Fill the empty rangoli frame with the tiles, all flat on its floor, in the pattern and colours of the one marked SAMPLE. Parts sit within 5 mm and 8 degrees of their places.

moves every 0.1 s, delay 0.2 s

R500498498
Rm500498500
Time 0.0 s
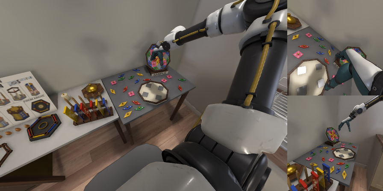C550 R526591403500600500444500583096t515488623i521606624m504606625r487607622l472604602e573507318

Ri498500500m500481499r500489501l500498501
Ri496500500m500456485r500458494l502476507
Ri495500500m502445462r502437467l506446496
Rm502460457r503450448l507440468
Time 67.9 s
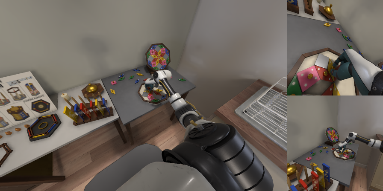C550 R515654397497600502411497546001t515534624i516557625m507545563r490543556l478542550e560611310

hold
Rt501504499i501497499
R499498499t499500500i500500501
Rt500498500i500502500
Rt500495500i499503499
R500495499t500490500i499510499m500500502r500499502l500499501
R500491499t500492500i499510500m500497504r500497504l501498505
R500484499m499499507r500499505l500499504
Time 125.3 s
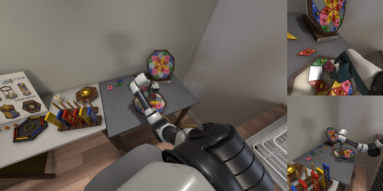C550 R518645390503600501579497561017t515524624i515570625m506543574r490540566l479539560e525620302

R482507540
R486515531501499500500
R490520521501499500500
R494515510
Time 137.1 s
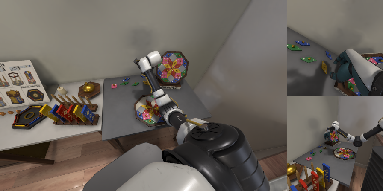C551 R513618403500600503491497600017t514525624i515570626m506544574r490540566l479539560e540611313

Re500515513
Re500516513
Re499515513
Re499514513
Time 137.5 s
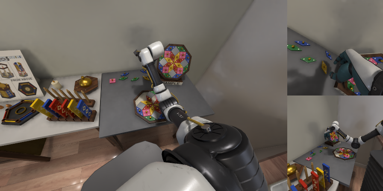C553 R515606399500600503491497600017t514525624i515570626m506544574r490540566l479539560e542606314

R500498498e499512512
Re499511510
R500498499e499509509
Re499507507
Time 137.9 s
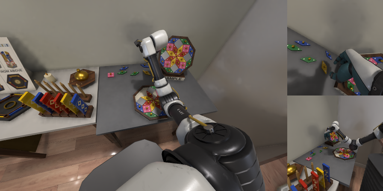C555 R518597396500600503491497600017t514525624i515570626m506544574r490540566l479539560e544603315

R499499499
hold
hold
hold
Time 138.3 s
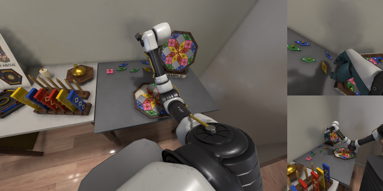C555 R519594395500600503491497600017t514525624i515570626m506544574r490540566l479539560e544602316

hold
hold
hold
R497503502
R494507507
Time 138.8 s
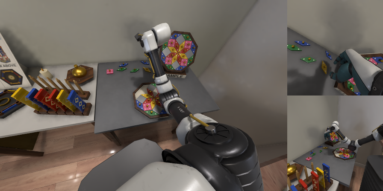C555 R519595395500600503491497600017t514525624i515570626m506544574r490540566l479539560e544602316

R489513513
R486517518
R484521520
R485519520
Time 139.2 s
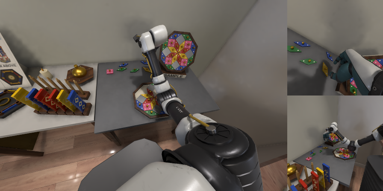C555 R515600400500600503491497600017t514525624i515570626m506544574r490540566l479539560e539602316

R487515515
R491511510
R495505505
hold
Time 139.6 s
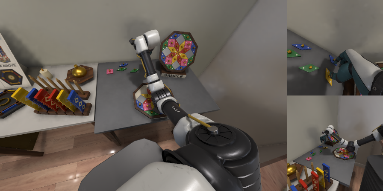C555 R510607407500600503491497600017t514525624i515570626m506544574r490540566l479539560e533601316

hold
hold
R495499499500497500500
R490500501500494500500
R483501502500490500500
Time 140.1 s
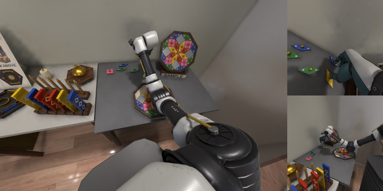C555 R509608408500600503490497599017t514525624i515570626m506544574r490540566l479539560e532601316

R478502503500487500500
R473503504500484500500
R471503504501482500500
R470503505501481500500
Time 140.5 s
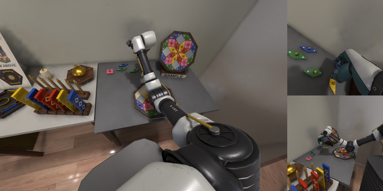C555 R501610409499600502473497596017t514525624i515570626m506544574r490540566l479539560e528599317

R470503505500481500500
R469503505500481500500
R469504504500481500500
R470503504501481501500
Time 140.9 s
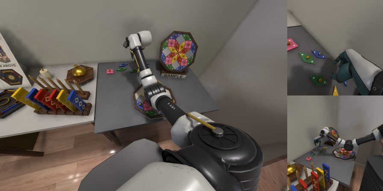C555 R488612412499600502449498586017t514525624i515570626m506544574r490540566l479539560e522594319

R470503504501481501500
R472502505501483500500
R475502504500485500500
R480501502500488500500
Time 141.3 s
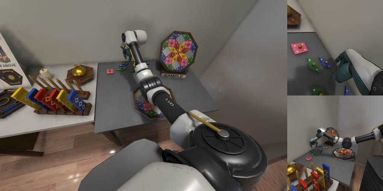C555 R477614414498600502429497570017t514525624i515570626m506544574r490540566l479539560e516584322

R487502501500491500500e492479506
R493510499
R498518498
R500514498
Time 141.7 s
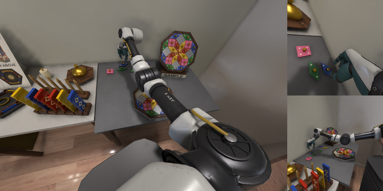C555 R471615415498600501420498560017t514525624i515570626m506544574r490540566l479539560e513575325

hold
hold
hold
hold
hold
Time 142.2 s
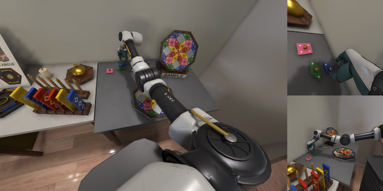C555 R471620415498600502420497560017t514525624i515570626m506544574r490540566l479539560e513577324

R500499497
hold
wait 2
R500502498t501505500i500494500
R500506497
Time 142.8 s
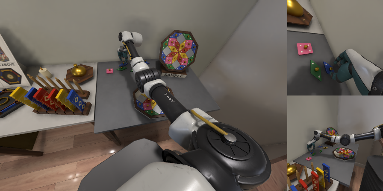C555 R471620415498600502420497560017t514525624i515570626m506544574r490540566l479539560e513577324

R500507497i500494500
R500506498t500504500i500493500
R500503498i501494500
Rt500503500i501493500
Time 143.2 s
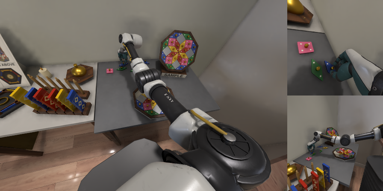C555 R471623414498600502420497560008t515530624i515562626m506544574r490540566l479539560e513578324

Rt500504500i501493500
Rt500504500i501493499
Rt500503499i500495498
Rt501507498i501492497m500500497r500501498l500500498
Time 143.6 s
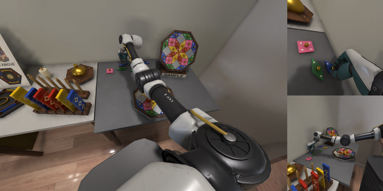C555 R471624414498600502420497560003t515532625i516556627m506544574r490540566l479539560e513578324

Rt501509497i501492497r500500497l501500497
Rt501511497i502490497m500500497r500500497
Rt501510497m500500497r500500497l501501497
R500495498m500500497r500500497
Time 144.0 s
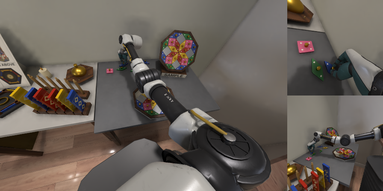C555 R471624414498600502420497560002t515533624i516556626m506544572r490540563l479539557e513578324

R500492498m500500497r500500497l500500498
R500486498t501509498m500500497r500500497l500500498
R501481497
R503476495501499501500m500500497r500501497l500501498
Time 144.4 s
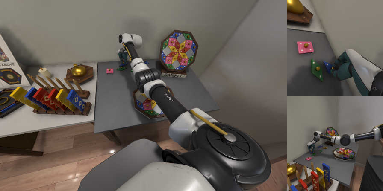C555 R471621414498600502420497560001t515533624i517556626m506544568r490540560l479540554e513577324

R508474491500496500500
R516476486500492500500t502509497m500500497l500501498
R523480481500487500500m500501498r499501499
R529488475500484500500
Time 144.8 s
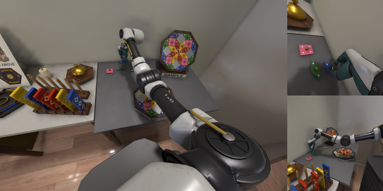C555 R475611411497600502416497554002t515533624i517555626m506544564r490541557l479541552e516580324

R533493471500482500500
R535497469499481500500m500500499r500502499l500501500
R536498469499480500500
R536498470499480500500
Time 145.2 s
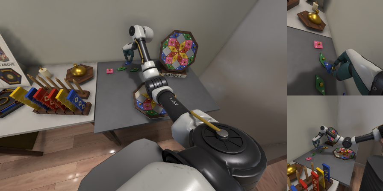C555 R488609400497600502405497532002t515533624i517555626m506545563r490543556l478542551e529590323

R536499469499480500500
R536499470499480500500
R536499470499480500500
R536498470499480500500
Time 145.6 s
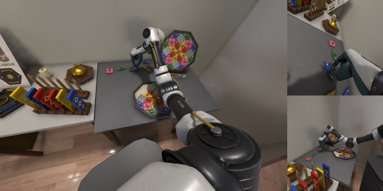C555 R502609389497600501400497505002t515533624i517555626m506545563r490543556l478542551e545594321

R535499470499480500500
R536499469499480500500
R535499470499480500500
R535498470499480501500
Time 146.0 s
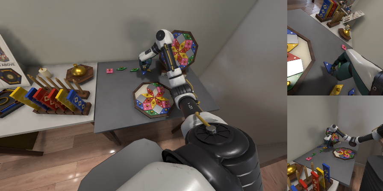C555 R515610379498600500402498481002t515533624i517555626m506545563r490543556l478542551e563594318

R536498470499480501500
R536498470500481500500
R536498470500481500500
R536499470499480500500
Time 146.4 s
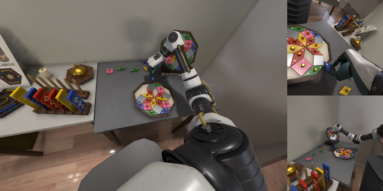C555 R529610367497600500411498455002t515533624i517555626m506545563r490543556l478542551e580589314

R536499470499480500500
R533499471499482500500
R531500473500483500500
R526504478500486500500t503509498
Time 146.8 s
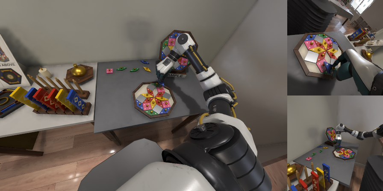C555 R543610356498600499426498433002t515533624i517555626m506545563r490543556l478542551e596576308

R520509483499489500500
R512512489499493500500
R505513494
R501509498
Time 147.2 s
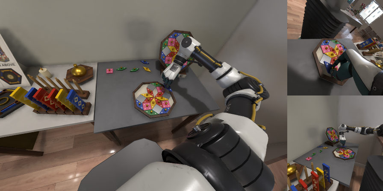C555 R551614350498600498438497421002t516533624i517555626m506545563r490543556l478542551e604565304

R500504498
hold
hold
hold
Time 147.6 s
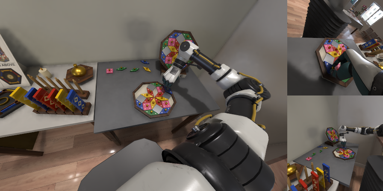C555 R552617349498600498439497421002t516533624i517555626m506545563r490543556l478542551e604565304

hold
hold
R499499500
hold
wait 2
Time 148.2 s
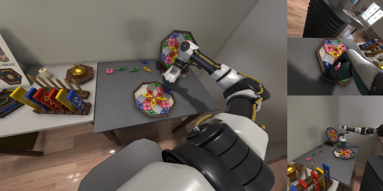C555 R551617349498600498439497421002t516533624i517555626m506545563r490543556l478542551e604567304

R500499499
R499502499500501500500
R499505499
R499507498
R500506499
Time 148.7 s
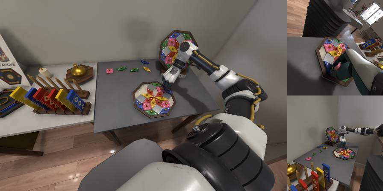C555 R551618350498600498438497422002t516533624i517555626m506545563r490543556l478542551e603568304

R500505499
R500502499
hold
hold
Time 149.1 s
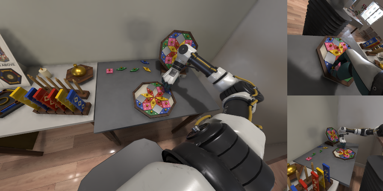C555 R551621350498600498438497422002t516533624i517555626m506545563r490543556l478542551e603570304

Rt500505499i500495499
R500499499t500501500i500499500
Rt500498500i500502500
Rt500496500i500504500
R499496499t500490500i499516500m500500502r500499502l500499501
R499491498t500489500i499515499m500497504r500496504l501498505
